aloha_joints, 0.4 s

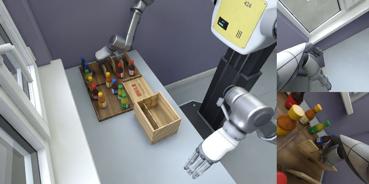R joints 45 61 -85 87 18 -53 72, 653 -472 92, -7 -40 -91, 100 -8 -4, 0, tips 17 44 134, 18 58 135, 7 49 68, -11 46 60. L joints 16 37 2 126 28 -103 30, 566 410 332, 0 0 -100, -98 -17 0, 104, tips 9 10 133, 25 -112 135, 7 -113 135, -11 -113 131. Torso joints 841. Base. Camera 867 538 964, -28 -58 -76, -90 43 0
[0.286, 0.641, 0.036, 2.199, 0.481, -1.791, 0.528, 1.00, 0.009, 0.010, 0.133, 0.025, -0.112, 0.135, 0.007, -0.113, 0.135, -0.011, -0.113, 0.131, 0.787, 1.065, -1.482, 1.515, 0.321, -0.931, 1.256, 0.00, 0.017, 0.044, 0.134, 0.018, 0.058, 0.135, 0.007, 0.049, 0.068, -0.011, 0.046, 0.060, 0.841, 0.000, 0.000, 0.000]

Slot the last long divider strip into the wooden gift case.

[0.286, 0.641, 0.037, 2.200, 0.482, -1.792, 0.528, 1.00, 0.009, 0.010, 0.133, 0.025, -0.112, 0.135, 0.007, -0.113, 0.135, -0.011, -0.113, 0.131, 1.006, 1.091, -1.828, 1.535, 0.354, -0.847, 1.468, 0.00, 0.021, 0.073, 0.119, 0.024, 0.029, 0.119, 0.007, 0.048, 0.068, -0.011, 0.046, 0.060, 0.841, 0.000, 0.000, 0.000]
